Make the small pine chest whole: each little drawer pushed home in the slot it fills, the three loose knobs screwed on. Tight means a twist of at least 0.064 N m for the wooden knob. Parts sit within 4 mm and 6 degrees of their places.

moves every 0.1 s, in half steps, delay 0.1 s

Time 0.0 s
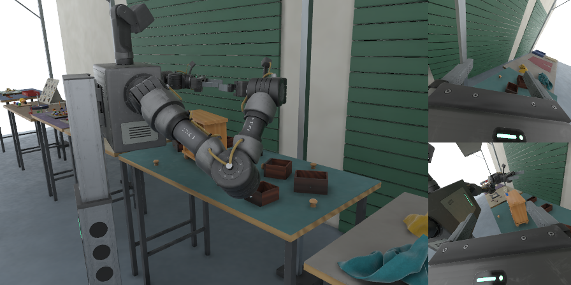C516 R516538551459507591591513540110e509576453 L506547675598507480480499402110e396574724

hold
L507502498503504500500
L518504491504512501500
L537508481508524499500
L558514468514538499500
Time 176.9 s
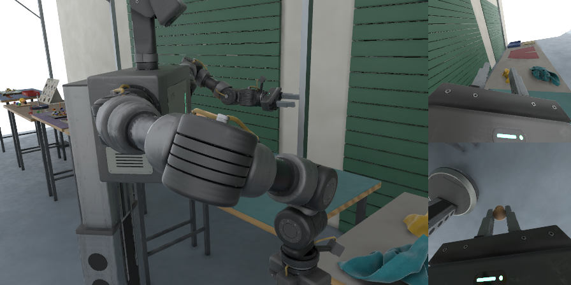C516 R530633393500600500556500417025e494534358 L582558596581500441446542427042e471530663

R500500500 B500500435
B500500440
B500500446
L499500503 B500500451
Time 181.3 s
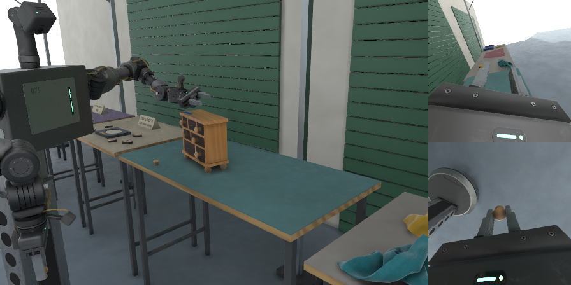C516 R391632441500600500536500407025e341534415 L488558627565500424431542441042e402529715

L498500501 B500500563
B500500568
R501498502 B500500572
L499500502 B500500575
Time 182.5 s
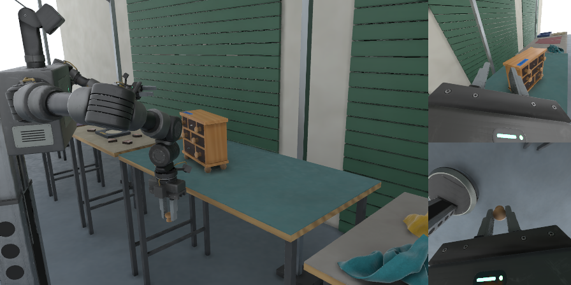C516 R462633514500600500588500453025e443534464 L414558718599500484486542410042e289529728

B500500565
B500500559
R498500499 B500500551
L503500499 B500500545
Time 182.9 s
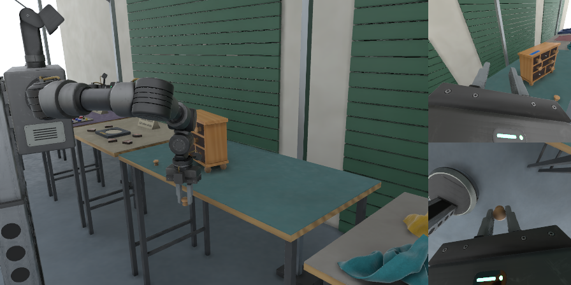C516 R470632537500600500595500468025e458534482 L389558730600500501501542409042e267529720

B500500537
R501500498 B500500528
L504498498 B500500520
R499500497 B500500511
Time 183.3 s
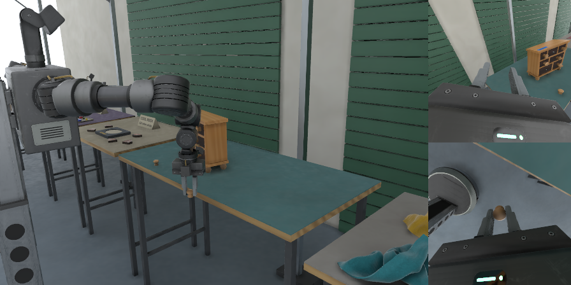C516 R473632552500600500598500479025e468534499 L372558736599500512511542410042e249529711

R500500496
hold
L501500498
hold
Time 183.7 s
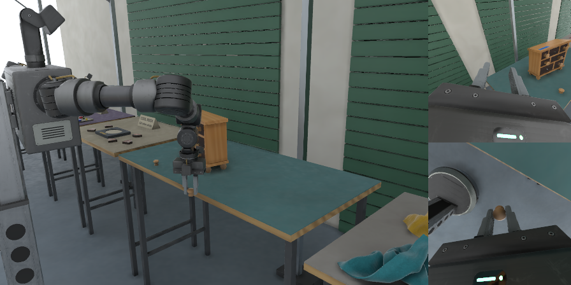C516 R473633553500600501598500479025e469534499 L371558736599500512511542410042e248529711

hold
hold
hold
R507500504498494496500 L514502490499500502500
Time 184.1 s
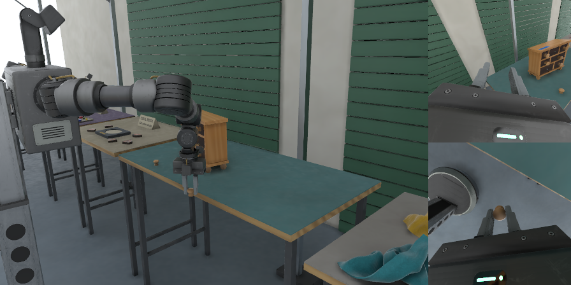C516 R473632553500600500598500479025e469534499 L371558736599500512511542410042e248529711

R514500511497486491500 L532504480497498505500
R530500527495472482500 L560508465492498509500
R544502543496460473500 L585512450489496514500
R553500558499452468500 L602514437488496516500
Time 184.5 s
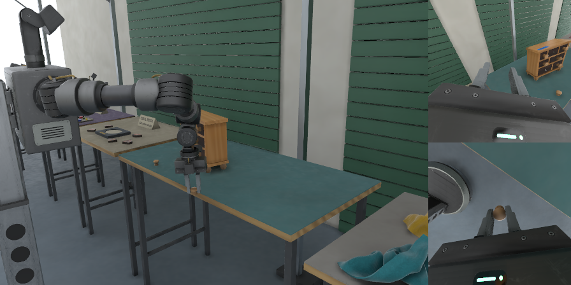C516 R478632556509600498599491493025e470534503 L380559731599505513510539409042e251532714

R554498571504450464500 L610514433486496517496
R549494579509452460500 L611514431486496517500
R541492588513454458500e506508532 L612514429485496519492
R529490595515456458500 L612514429485496519500
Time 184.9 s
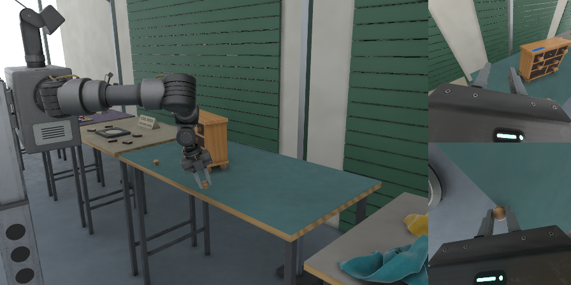C516 R489632573536593511588463529025e472535514 L405563715597520515509530405034e277546727

R519486600517458459500 L612514429488496519495e669520537
R503484606518462457500 L612516429488494519500e681498526
R489482609518466457500 L610514428487494520495
R471478615518468454500 L611514427485496519500
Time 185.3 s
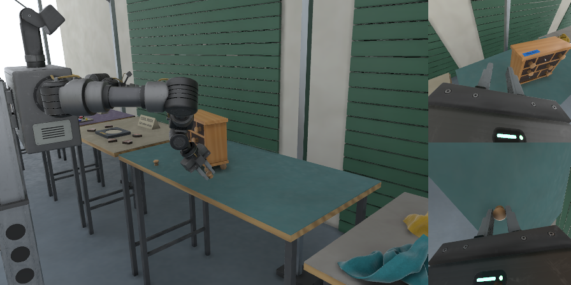C516 R491629592553579530567439543025e473538519 L425565703594531516509523403024e302549732

R457478615516472456500 L610514428485496519496
R445480612513478458500 L609516430485496519500
R437480609512484460500 L610514428485494519500
R433482604509488460500 L609516430485494519500
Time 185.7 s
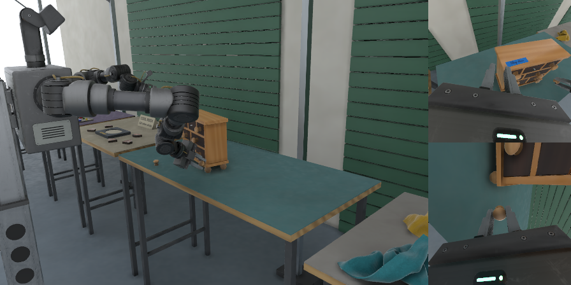C516 R482625615567557547537419546025e473546532 L448568689589544514509515401020e339543727

R430486602505492458500 L610516428485496519500
R426490600503494459500 L610516428485496519500
R427492596500498460500 L608516429486496517500
R429496595498502456500 L597514434488496516500
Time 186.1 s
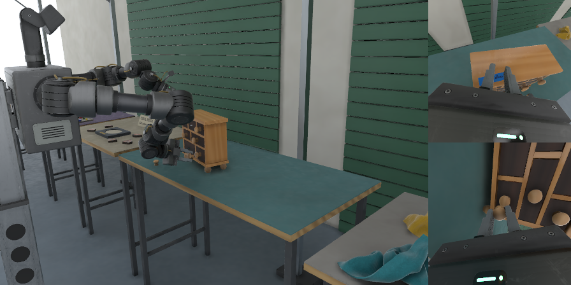C516 R468623635577535553510411545025e467554559 L470571674581557512511506401020e367538712

R431500593496504455500 L582514443490496512500
R436504592494506453500 L555522462492498509500
R448506581492508457500 L528532482
R467508567493508467500 L510536495497500501500
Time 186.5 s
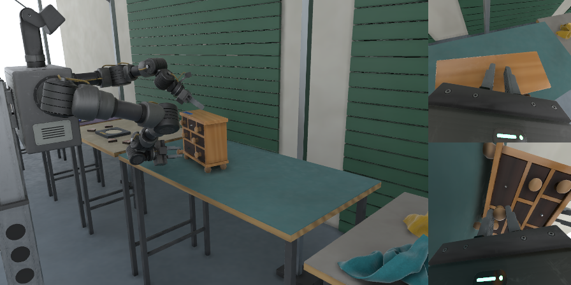C516 R456623654586511549484414548025e451568581 L485575664576564510513501401020e383536696

R489506547495506478500 L503532499
R510502528 L502528501
R521502516499500497500 L501522498
R518500509 L501516498
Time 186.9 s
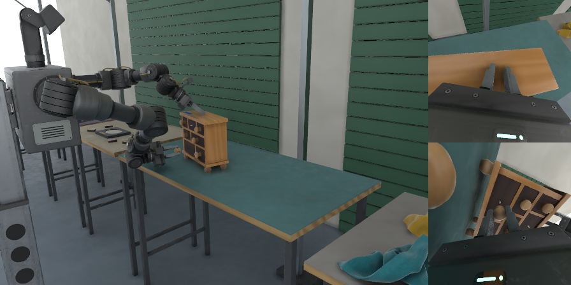C516 R454624663589500546474418551025e439573593 L486580664577564510513500401020e383540695

hold
R503502502
hold
L501516503500500504500
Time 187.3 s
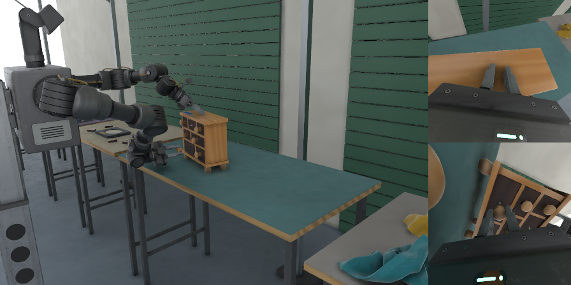C516 R455624663589500546474418551025e438572593 L486580664577563510513500401020e383541695

hold
hold
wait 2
R503504502
hold
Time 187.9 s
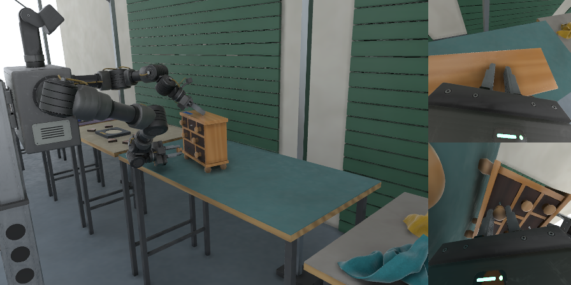C516 R455624663589500546474418551025e439572593 L486580664577563510513500401020e383541695

hold
hold
R511500505
R521500509
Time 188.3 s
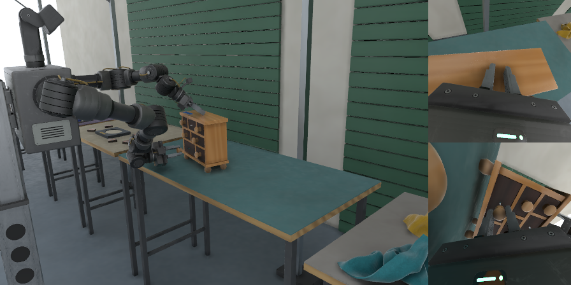C516 R455624663589500546474418551025e438572593 L486580664577563510513500401020e383541695

R527498513
R530500517500498500500
R525500516
R521500511
